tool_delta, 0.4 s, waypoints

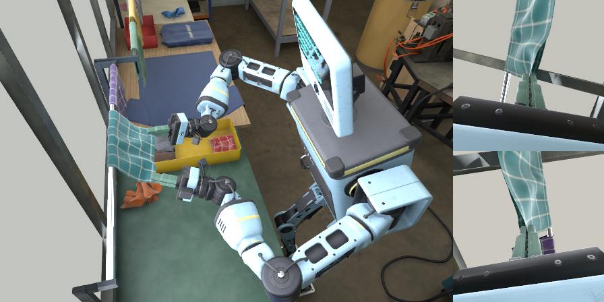R -245 725 725, -87 -26 -42, 27 -96 6, 2. L -199 729 537, -97 -26 4, -26 96 -6, 2. Base. Camera 1086, 1 75 66, 100 -2 0

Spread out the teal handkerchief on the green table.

R507522459521500506498 L508478458480498494501 B500500500
